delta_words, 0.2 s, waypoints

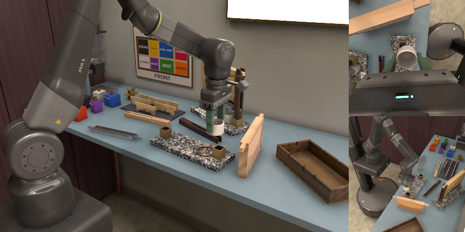R 117 421 890, -1 100 0, -59 -1 -81, 54. Camera 563, -1 40 92, 100 2 0

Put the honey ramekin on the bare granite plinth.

R left 20 down 40 away 30 tipaway 1 cw 2 close 9
